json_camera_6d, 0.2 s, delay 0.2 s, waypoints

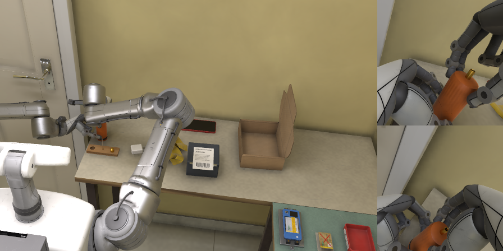R -348 -20 1749, -7 76 65, 8 -64 76, 35, tips 14 25 134, 26 76 135, 7 76 136, -11 45 61. L -358 26 1792, 83 46 30, -9 65 -75, 34, tips 14 -25 134, 26 -75 135, 7 -75 135, -11 -47 60. Base. Camera 1241, 6 -76 -65
{"right": {"position": [-0.348, -0.020, 1.749], "rotation": [-0.995, -0.101, 0.016, 0.077, -0.645, 0.761], "gripper": 0.035, "thumb": [0.014, 0.025, 0.134], "index": [0.026, 0.076, 0.135], "middle": [0.007, 0.076, 0.136], "ring": [-0.011, 0.045, 0.061]}, "left": {"position": [-0.358, 0.026, 1.792], "rotation": [0.544, -0.602, -0.584, -0.090, 0.650, -0.755], "gripper": 0.034, "thumb": [0.014, -0.025, 0.134], "index": [0.026, -0.075, 0.135], "middle": [0.007, -0.075, 0.135], "ring": [-0.011, -0.047, 0.060]}, "base": [0.000, 0.000, 0.000]}

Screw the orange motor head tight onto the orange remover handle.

{"right": {"position": [-0.348, -0.020, 1.750], "rotation": [-0.630, -0.536, 0.561, 0.774, -0.377, 0.509], "gripper": 0.021, "thumb": [0.014, 0.034, 0.132], "index": [0.025, 0.070, 0.134], "middle": [0.007, 0.069, 0.133], "ring": [-0.011, 0.045, 0.061]}, "left": {"position": [-0.361, 0.032, 1.799], "rotation": [0.552, -0.603, -0.576, -0.086, 0.646, -0.758], "gripper": 0.019, "thumb": [0.019, -0.067, 0.117], "index": [0.023, -0.053, 0.128], "middle": [0.006, -0.053, 0.126], "ring": [-0.011, -0.047, 0.060]}, "base": [0.000, 0.000, 0.000]}
